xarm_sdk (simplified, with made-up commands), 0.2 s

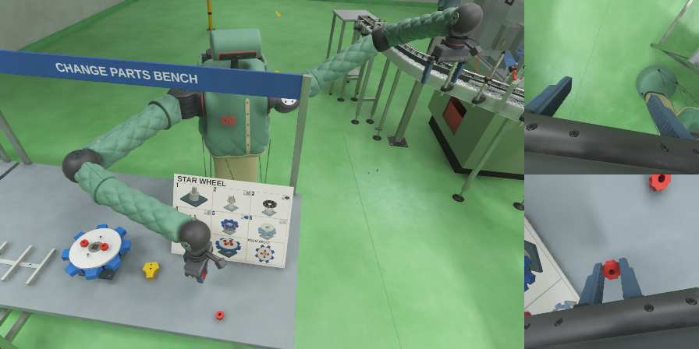R 843 -169 63, 1 0 -100, 92 -39 1, 23. L 418 737 515, 0 0 -100, 0 -100 0, 110. Base. Camera 1390 -73 970, -74 12 -66, 14 99 3
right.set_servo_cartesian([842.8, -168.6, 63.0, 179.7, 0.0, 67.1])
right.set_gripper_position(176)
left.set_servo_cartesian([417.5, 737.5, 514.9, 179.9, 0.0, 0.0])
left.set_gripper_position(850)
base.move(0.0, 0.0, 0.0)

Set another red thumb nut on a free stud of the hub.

right.set_servo_cartesian([829.3, -222.7, 76.8, 180.1, 0.2, 84.1])
right.set_gripper_position(2)
left.set_servo_cartesian([417.8, 737.8, 514.6, 179.9, 0.0, 0.0])
